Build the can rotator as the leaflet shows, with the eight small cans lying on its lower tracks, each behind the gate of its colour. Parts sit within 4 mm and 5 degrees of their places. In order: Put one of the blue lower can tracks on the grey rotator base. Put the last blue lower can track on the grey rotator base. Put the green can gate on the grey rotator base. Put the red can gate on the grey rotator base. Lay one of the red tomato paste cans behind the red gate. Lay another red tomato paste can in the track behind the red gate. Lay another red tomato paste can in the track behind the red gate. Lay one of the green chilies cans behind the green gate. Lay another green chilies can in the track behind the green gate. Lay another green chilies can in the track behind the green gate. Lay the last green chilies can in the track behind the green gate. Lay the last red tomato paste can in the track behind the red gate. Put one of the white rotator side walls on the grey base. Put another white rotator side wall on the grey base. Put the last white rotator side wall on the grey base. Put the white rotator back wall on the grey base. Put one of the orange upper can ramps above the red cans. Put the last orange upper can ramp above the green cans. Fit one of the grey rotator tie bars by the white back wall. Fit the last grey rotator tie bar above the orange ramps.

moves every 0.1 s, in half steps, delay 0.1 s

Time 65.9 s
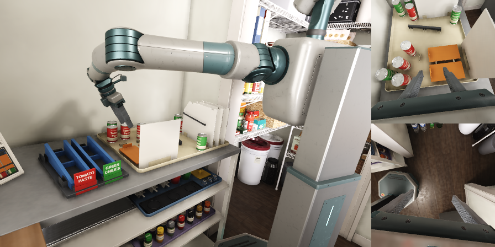C517 R710584555500600500592500538128e768468516 L439581495539586534567498426066e456502406

L527514641521502483500e482560598
L529518637518502484500e486554603
L531520636516500486500
L531524625514500488500
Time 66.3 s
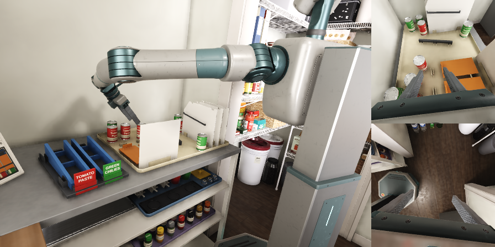C517 R710584555500600500592500538128e768468516 L443584519549577542566499425066e454511424

L529526611512500490500
L521526584
L515522555
L508514527
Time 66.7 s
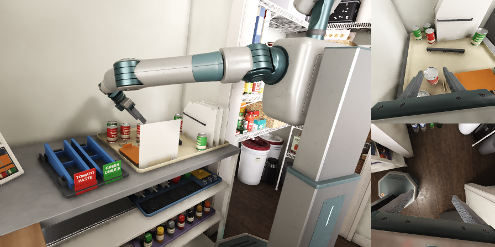C517 R710584555500600500592500538128e768468516 L447588536553571546566499425066e454518435

hold
hold
hold
hold
